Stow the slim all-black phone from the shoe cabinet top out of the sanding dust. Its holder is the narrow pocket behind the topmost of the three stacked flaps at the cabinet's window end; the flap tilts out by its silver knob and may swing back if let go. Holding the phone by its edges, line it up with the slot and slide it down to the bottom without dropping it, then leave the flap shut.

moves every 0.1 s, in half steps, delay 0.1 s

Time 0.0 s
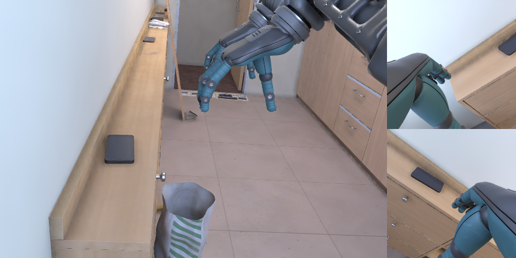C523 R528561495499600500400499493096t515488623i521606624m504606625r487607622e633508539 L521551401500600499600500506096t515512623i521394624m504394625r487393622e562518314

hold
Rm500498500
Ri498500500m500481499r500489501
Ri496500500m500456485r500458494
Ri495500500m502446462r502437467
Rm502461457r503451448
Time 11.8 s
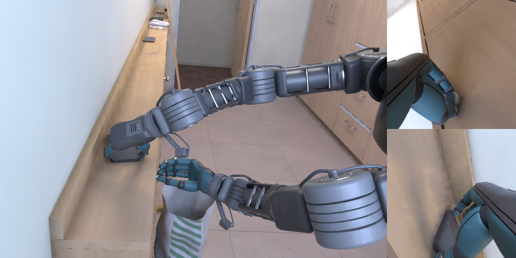C523 R466606454481576562404499471045t515506624i515586626m506545563r490543556e550572507 L489625459400497494506500400005t513465623i517440625m504450624r488448621e560576364

R554504537500458498500t501513500i501488500 L554552505497500542500t506468485i504519493m500503498e537592520
R546502544500460500500t501512500 L536548505497500544500e534578533
R540502545500460498500 L525550505497500544500e537574540
R542502545500460498500t501514500i501485500 L524556505496500542500
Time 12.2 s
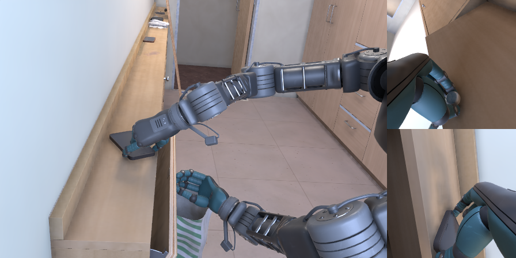C523 R476606462462576553418499443045t514506625i515587625m506545563r490543556e556574534 L500632460406465495505501400004t514465623i521441625m504451622r488448621e569596369

R542502545500460498500t502516499i501483499 L520558504496498540500
R537502548500460498500t501516499i501481499 L513554505496498538500
R535502548498460498500t502518499i502479499 L507544504498498532500i499521491m500502499e540550565
R535502550498460498500t502516499i502481499 L504534503498498522500e537540550
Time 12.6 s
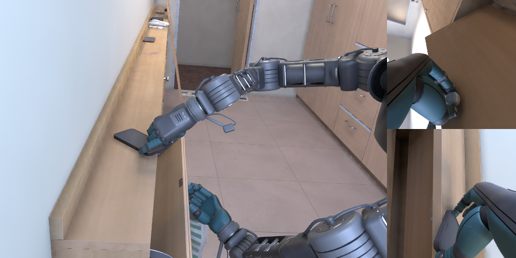C523 R483606470449576541438500422044t515507624i514588625m506545563r490543556e566573551 L505641460420440496505501400003t513465623i521441625m504452622r488450620e575606382

R533502550500462498500t501515499i502482499 L501522504498498510500e525524530
R529502547500464500500 L503512505t509471486i494520490
R523502539500470500500t501514499i501483499
R516502530500478498500t501513500i501485500 Li493521490
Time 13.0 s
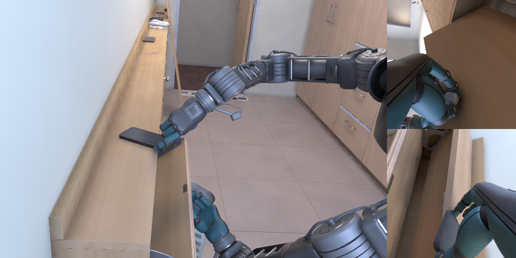C523 R490606478440576526460500408045t515507624i515587625m506545563r490543556e578569565 L505644460426433496505500400001t512464622i526443625m504452622r488450620e578609386

R509500516500488498500t501512500i501487500
R503500507t501511500i501488500 Lt510470486i494522489
Rt501512500i501487500
R500500502500500500500t501514500i501485500
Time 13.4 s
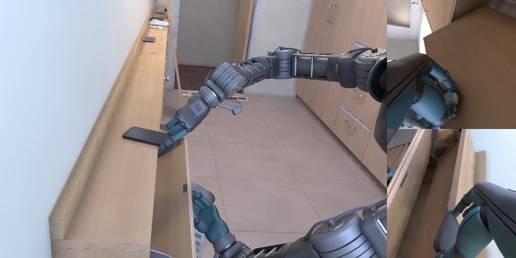C523 R491606481439576521467500405045t514506624i514587625m506545563r490543556e580568567 L505644460426433496506500400002t512464622i523442625m504452622r488450620e578609386

hold
R500502502t501509500i501490500
Rt500502500i500498500 Lt511470486i497523489m501501500
Rt500498500i500502500
Rt500497500i500504500
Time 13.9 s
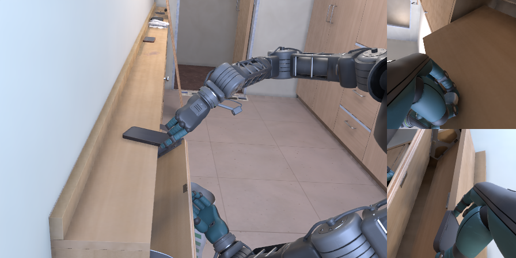C523 R491606481439576521467500405046t514505624i514588625m506545563r490543556e580568567 L505644460426433496506500400002t512464623i523442625m504452622r488451620e578609386

Rt500494500i500506500m500500501r500500501 Lt511470485
Rt501493500i501507500m500499505r500499505
Rm500500506r500497506
Rm500500506r500498507
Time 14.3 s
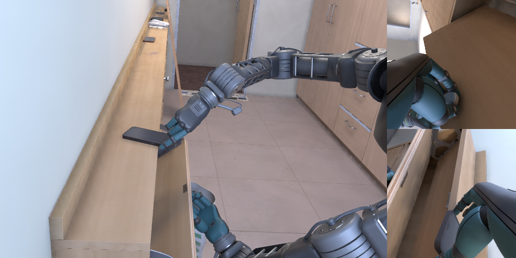C523 R491606481439576521467500405057t515498624i515596626m506544566r490542559e580568567 L505644460426433496506500400002t513464623i524442625m504452622r488451620e578609386

R502500502500500502500m500500506r500499505 Lt512470485i496524488r499497503
R502500500503500507500
R504502501505500515500r500500502
R506506499509498526500m500500501 L501506504501502496500t513470485i498522490m500499500r499496502
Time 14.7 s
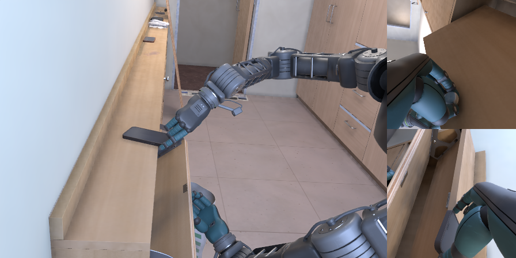C523 R491606481437574522467500405059t515497624i515597625m506544573r490540565e580569567 L505644460426433496506500400002t513464623i521441625m504452622r488451620e578609386

R510508500511498535500
R510508500514498540500 Lt513469485i497523489
R511506498514496542500 Li493524487m500501500
R509506498514496542500 L501504506
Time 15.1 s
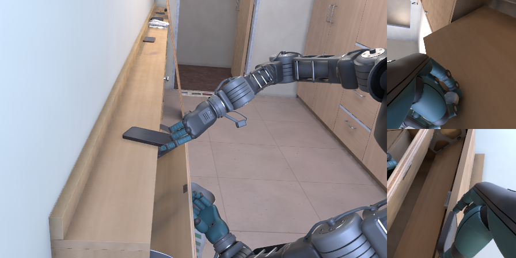C523 R492607481421555526469500405059t515497624i515597625m506544574r490540566e584574568 L505644460426433496506500400002t513464623i524442625m504451622r488451620e578609386

R509506498512498539500e516528501 Li497523489
R506506499509498528500
R504504501506498520500 Li499522490
hold
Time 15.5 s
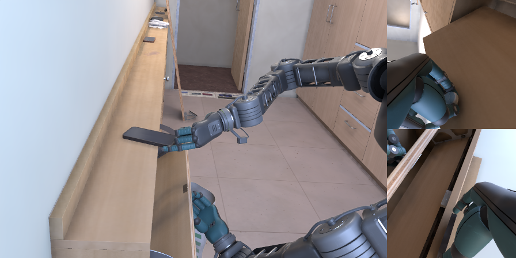C523 R493607480410534528471500404059t515497624i515597625m506544574r490540566e587578569 L505644460426433496506499400003t513464623i520441625m504452622r488451620e578609386

Lt512469484i501521491
Li503519493
hold
Rt500503500i500498500
Rt500505500i500495500
Rt500505500 Li503520492m500499501r499495503
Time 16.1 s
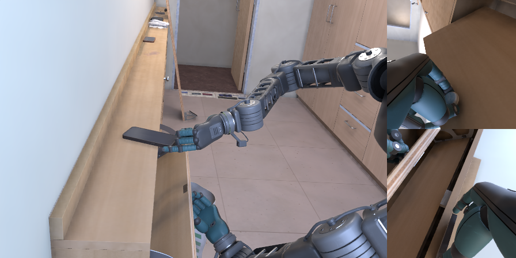C523 R494607480409531528471500404056t515499624i515595626m506544574r490540566e587579568 L505644460425434496506500400003t513464623i517440625m504452622r488451620e578609385

Rt500505500i500496500
Rt500505500i500496500 Lt512469484i501522491m500502498
Rt500505500i500496500 Li498524489r499494503
Rt500505500i500496500
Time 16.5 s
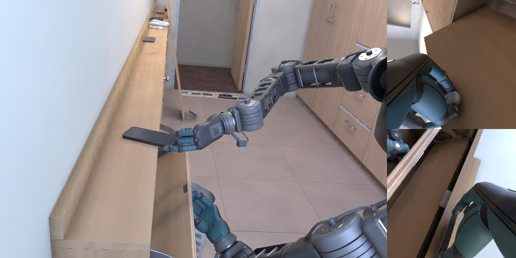C523 R494607480409531528471500404047t516505624i515589626m506544574r490540566e587579568 L505644460426433496505500400003t515465623i520440625m504452622r488452620e578609386

Rt500503500i500497500 Li499523490r499493504
Rt500517500i501483500m500500498r500500498 Li497524489
Rt501530497i502470497m500500497r500500497 Li495525488
Rt502537494i503464494m500500497r500500497
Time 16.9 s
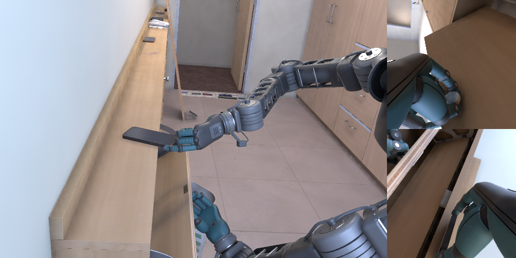C523 R494607480409531528471500404044t515507625i515587626m506544573r490540565e587579568 L506644460426433496505500400003t515464623i523441625m504453621r488452619e578609386

R498492502499500496500m500500497r500500497 Li498523489
R495482503497500487500t502538493i503463493m500500497r500500497
R491462506493500474500m500500497r500500497
R486446507490502461500m500500497r500501497 Li496525488r499492504
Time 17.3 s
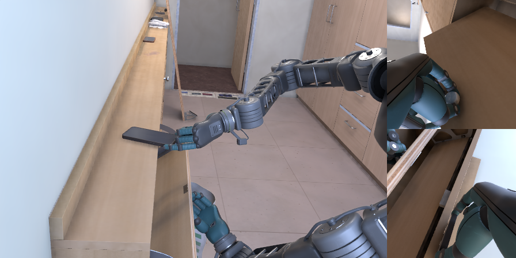C523 R493606480411536527471500404043t515508625i515587626m506544569r490540561e586575569 L505644460426433496505500400002t515465623i524441625m504453621r488453619e578609386

R480434508485502452500
R476432507484500448500m500500497r500501497
R471434510482500447500 Li498523490
R469434512483500445500m500501497r500501498
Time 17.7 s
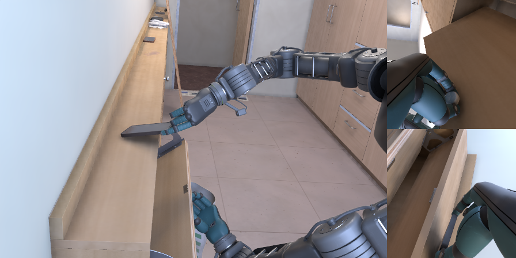C523 R490594481428565523470501405043t515508625i514587626m506544565r490542557e580564568 L505644460426433496506500400003t514464623i521441625m504453621r488452619e578609386

R469438514480502447500
R470438516477504450500 Li496525488m501502499r499491505
R483446523471512461500
R498448532464520474500
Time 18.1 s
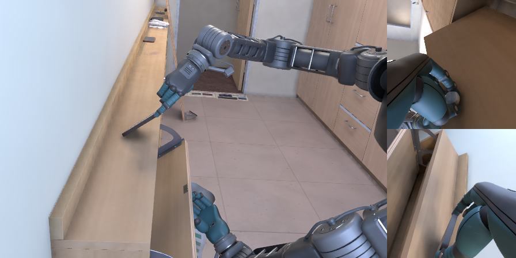C523 R485582484455589513468498405043t515508625i514587626m506545563r490542556e574558563 L505644460426433496505500400003t515464623i523441625m505452622r489452619e578609386

R512456539460528484500e540494535 Lt510469484i498524489
R519458545457532489500e552490543
R528464544456536493500 Li499523490
R536472546458538496500 Li501521491
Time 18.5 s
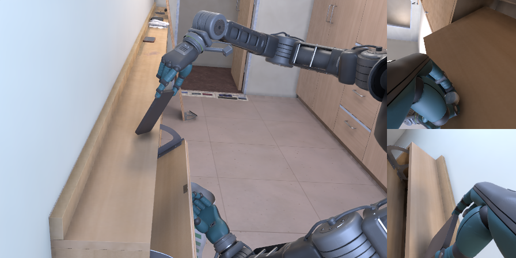C523 R488574491466594494450477417044t515508625i514587626m506545563r490542556e583557571 L505644460426433496506500400003t514465623i519441625m505453622r489452620e578609385

R546486544460540498500
R554496544462542498500 Li499523490r498490505
R561504543461542500500 Lt511469484i494525487
R563508541461542500500
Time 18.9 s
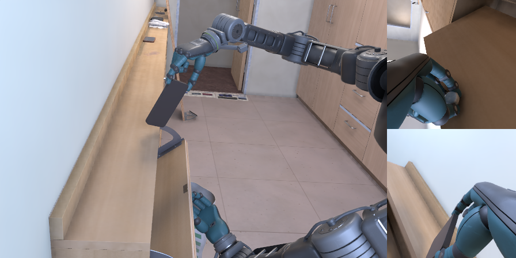C523 R497571499464591478429458444044t515508625i514587626m506545563r490542556e603556581 L505644460426433496505500400002t514464623i524442625m505452622r489452620e578609386

R560518537465538501500 Li496524488
R554532527471532502500 Li497523489r499491504
R545546519477526503500
R538558514483522505500
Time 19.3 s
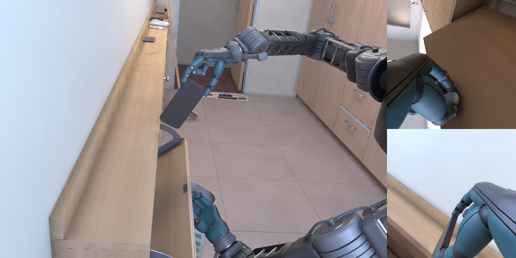C523 R509576505455584468420447473044t515508625i514587626m506545563r490542556e621551585 L505644460426433496506500400002t514464623i523442625m505452622r489452620e578609386

R533562509486520507500
R531564508486518507500
R527556508488516508500t501537493r500501500
R519542506493512505500
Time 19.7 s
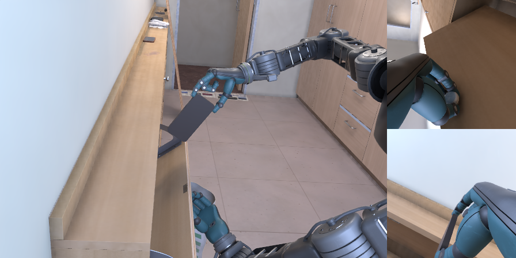C523 R515587506448579466419442488044t515508625i514587625m506545563r490542556e627551585 L505644460426433496506500400002t514464623i523441625m505452622r489452619e578609386

R512522502495508503500
R503508505
hold
hold
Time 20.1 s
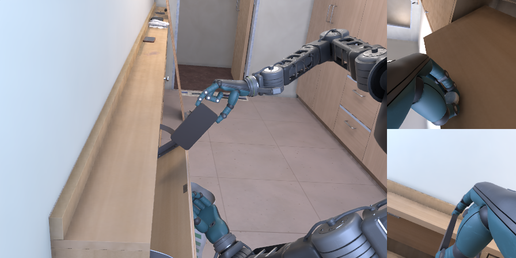C523 R517593507445576466420440496044t514508625i514587625m506545563r490543556e628551585 L505644460426433496506500400002t514464623i523441625m505452622r489452619e578609386

R500498502
hold
hold
R500498502500500502500
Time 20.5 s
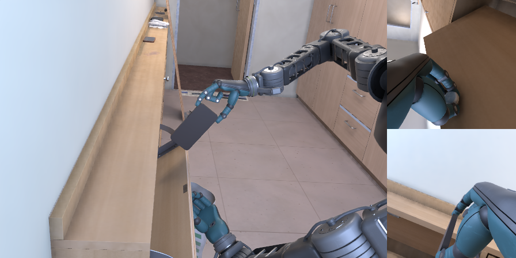C523 R517593507445576466420440496044t514508625i514587625m506545563r490543556e628551585 L505644460426433496506500400002t514464623i523441625m505452622r489452619e578609386

hold
hold
R493504503502500502500
R487514502501500506500
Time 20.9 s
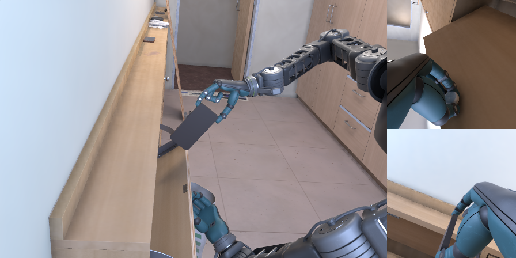C523 R517593507444576466420440496044t514508625i514587625m506545563r490543556e628551585 L505644460426433496506500400002t514464623i523441625m505452622r489452619e578609386

R477532501500500510500
R471544502500500512500
R465552501499500514500
R462554498499500514500
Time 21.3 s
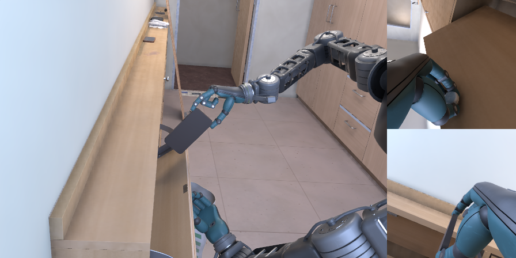C523 R512600507439572466425434496044t514508625i514587625m506545563r490543556e620555585 L505644460426433496506500400002t514464623i523441625m505452622r489452619e578609386

R460554498500500512500
R457554499500500510500
R457550501500500508500
R457548499501500506500e444522483
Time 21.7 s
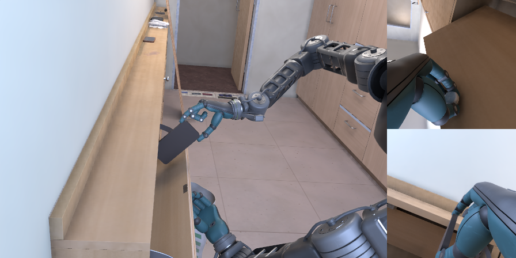C523 R504611506434567466430429496044t514508625i514587625m506545563r490543556e610561582 L505644460426433496506500400002t514464623i523441625m505452622r489452619e578609386

R459544500
R459538500
R463536503500500502500
R465532501
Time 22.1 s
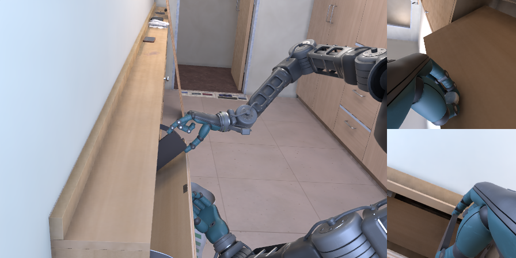C523 R495620505433565466431427496044t514507625i514587625m506545563r490543556e600565579 L505644460426433496506500400002t514464623i523441625m505452622r489452619e578609386

R471526500
R475520501
R481518502
R485516501
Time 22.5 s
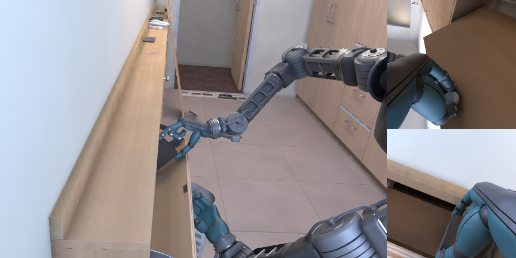C523 R489625505432565465432427496043t514508625i514587625m506545563r490543556e596568576 L505644460426433496506500400002t514464623i523441625m505452622r489452619e578609386

R489512502
R494508501
R495508503
hold
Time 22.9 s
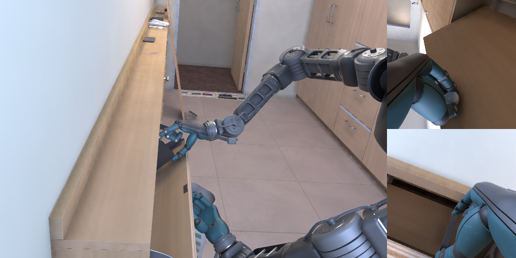C523 R488626505432565465432427496043t515508625i514587625m506545563r490543556e595568576 L505644460426433496506500400002t514464623i523441625m505452622r489452619e578609386

hold
R500504502500502500500t500519498i502481499
R502502502t499500500i500499500
R502502502t500498500i500502500
Rt500496500i499504500
Rt501491500i500507500m500499503r500499502
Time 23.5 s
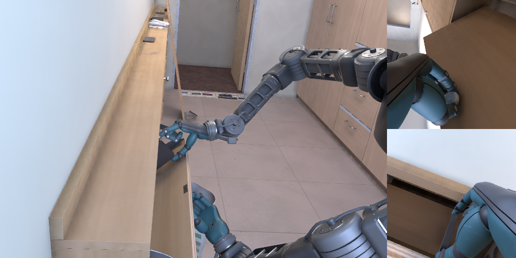C523 R488626505432565466432427496045t514507625i514589626m506545563r490543556e595568576 L505644460426433496506500400002t514464623i523441625m505452622r489452619e579609386

Rt500490499i500508499m500499507r500498506
R505498503t501489499i501508499m500498507r500497507
R512492502t501489498i501508499m500500506r500498506
R520482502t501488498i501508499m500500505r500499504
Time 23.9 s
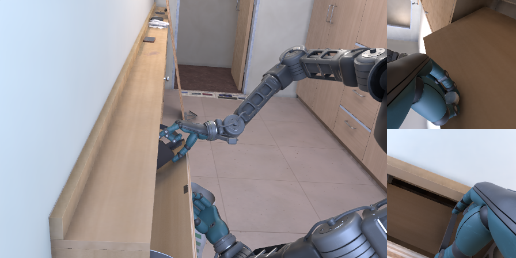C523 R489626505432565466432427496049t515504626i515592626m506543571r490540563e596568576 L505644460426433496506500400002t514464623i523441625m505452622r489452619e579609386

R528474502t501488497i501508498
R538464504t501488497i500508498r500500502
R546458505t501488497i500508498 Lt512469484i496524489m500503498r498490506
R554444505t500489498
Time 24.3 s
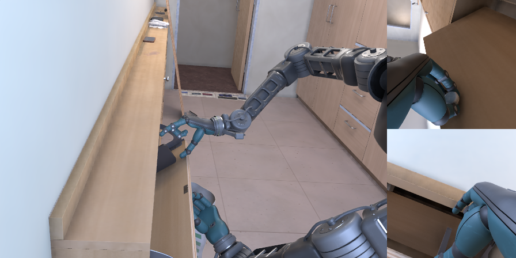C523 R495619506432565466432427497059t516497624i515599625m506543574r490540566e602565579 L505644460426433496506500400002t514464623i523442625m505452621r489452619e579609386

R560436504i500497500
R562426505t499503501i499494501
R558426506t499508502
R546440503i500497501
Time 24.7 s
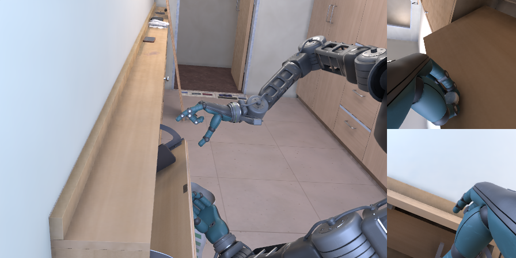C523 R508606506432565466432427497060t515495624i515595625m506543574r490540566e615558584 L505644460426433496506500400002t514464623i523441625m505452622r488452620e578609386

R530456502
R514478501t500502500
hold
hold
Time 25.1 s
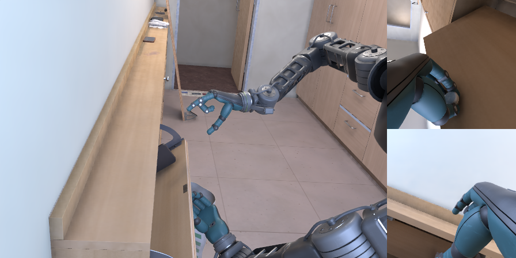C523 R512600506432565466432427496055t515499624i515594626m506543574r490540566e620555585 L505644460426433496506500400002t514464623i523442625m505452622r488452620e578609386

R499500504
hold
L499502506501502494500
L499496506500502488500
L495484505500502478500
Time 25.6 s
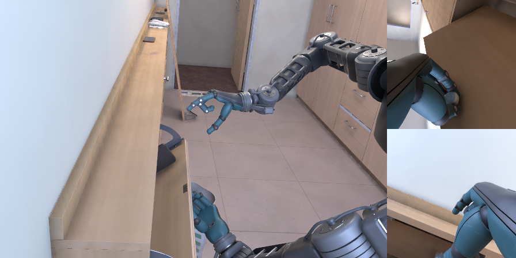C523 R512600506432565466432427496055t515499624i515594626m506543574r490540566e621555585 L505643460425434496506500400002t514464623i523442625m505452622r488452620e578609384

L491472504502502468500r499491504
L487462505504500460500
L483458505503500456500
L479456504503502456500
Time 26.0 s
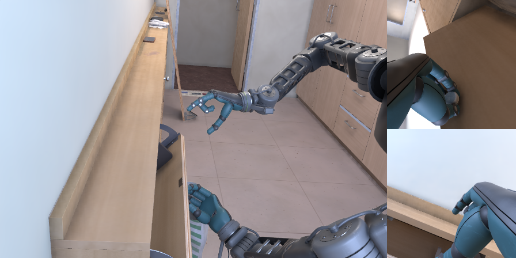C523 R512600506432565466432427496055t515499624i515594626m506543574r490540566e621555585 L503638460413450495506500400002t514464623i523442625m505452621r488452619e574604375

L474456505503502456500
L473458505503502456500
L471460504504502458500e481458465
L469462504504502460500
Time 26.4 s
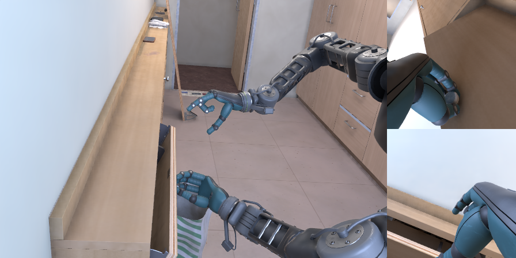C523 R512600506432565466432427496055t515499624i515594626m506543574r490540566e621555585 L497630459402482495505500400002t514464623i524442625m505452622r488451620e570595361

L468466506504500462500
L472472507503500466500
L478478506504500472500m500505497r499495503
L482482507502502480500
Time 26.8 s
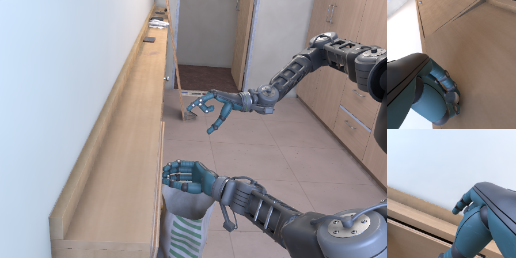C523 R512600506432565466432427496055t515499624i515594626m506543574r490540566e621556585 L491626459400506495505499400003t514464623i524442625m504451623r488449621e567587358

L488486508502500488500
L498492508502500492500
L500494508503500496500i496523489r500497502
hold
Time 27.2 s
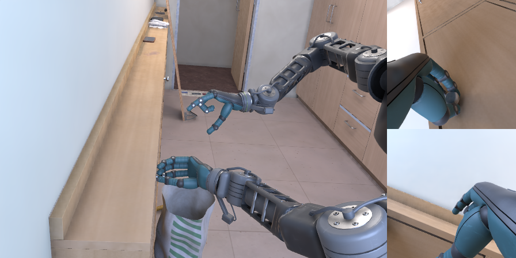C523 R512600506432565466432427496055t515499624i515594626m506543574r490540566e621556585 L489625459401511495505499400003t515465623i523442625m504452622r488449621e565585358

hold
Li498522490
Lt509476490i499516493r499497501
L503496507t503491497i499505498m500501499r500499501
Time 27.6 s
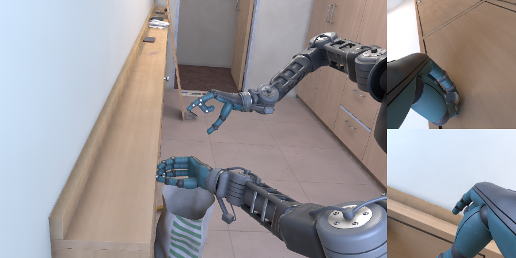C523 R512600506432565466432427496055t515499624i515594626m506543574r490540566e621556585 L489625459401511495505499400003t516465623i524442625m504452622r488450621e565585358

L503498507502500500500t499501500i498499500m500498501r500498500
Lt500503500i499497501m500496501r500496500
Lt500504499i499495500m500494500
L504498503502500500500t501515500i500483500m500478501r500481501
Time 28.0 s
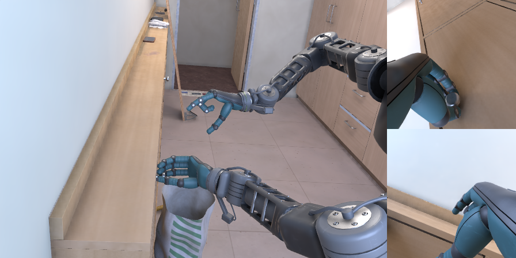C523 R512600507432565466432427496055t515499624i515594626m506543574r490540566e621556585 L489625460401511495505500400012t514470623i522439625m504448623r488447621e566585358

Lt501519500i499482500m500476502r500477501
Lt501514501i499489500m500482502
L500500498t500503501r500491500
L510498500i500501500
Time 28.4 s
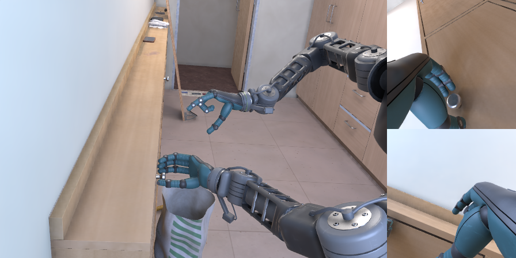C523 R512600507432565466432427496055t515499624i515594626m506543574r490540566e621556585 L489624460401511495505500400048t515486624i521423625m504424625r488424622e566586358

L526498501m500499500
L551496502t500498500e502496488
L569494504
L579492504
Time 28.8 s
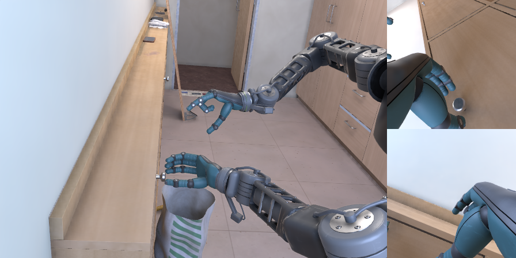C523 R512600507432565466432427496055t515499624i515594626m506543574r490540566e621555585 L498623460401511495505500400045t515484624i521423625m504424625r488423622e566585355

L577494503
L560494504
L540496502e503502496
L518498500
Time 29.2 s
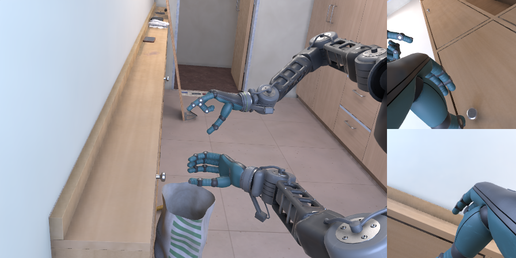C523 R512600507432565466432427496055t515499624i515594626m506543574r490540566e621555585 L511622461401511495505500400045t515483624i521423625m504424625r488423622e568587353

hold
L500500500
hold
hold
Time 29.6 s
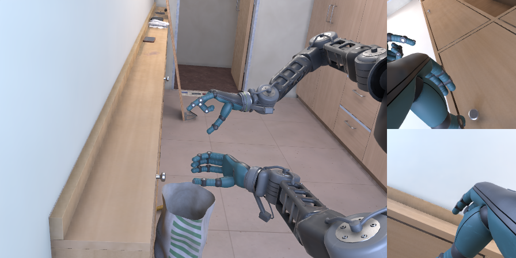C523 R512600507432565466432427496055t515499624i515594626m506543574r490540566e621555585 L512622461401511495505500400045t515483624i521423625m504424625r488423622e568587353

hold
hold
hold
hold
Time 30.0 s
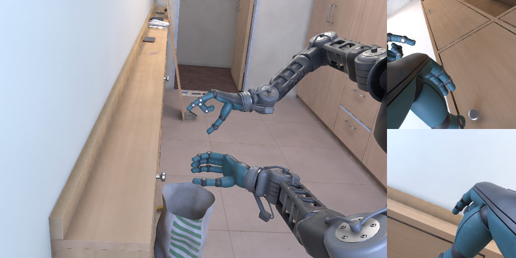C523 R512600507432565466432427496055t515499624i515594626m506543574r490540566e621555585 L512622461401511495505500400045t515483624i521423625m504424625r488423622e568587353

done
